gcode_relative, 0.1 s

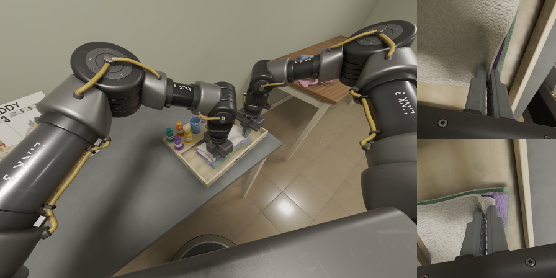R 549 -282 58, 0 0 -100, -85 -52 0, 4. L 449 -116 57, 1 0 -100, -86 -52 -1, 4. Base. Head -11 49. Camera 127 -16 556, 65 -13 -75, -20 -98 0

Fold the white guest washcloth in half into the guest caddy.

T1 G91 G1 X-0.1 Y0.4 Z-0.5 A-0.3 B0.1 C0.1 S22.2
T2 G91 G1 X-0.6 Y-0.5 Z-0.6 A0.1 B0.2 C0.1 S22.3
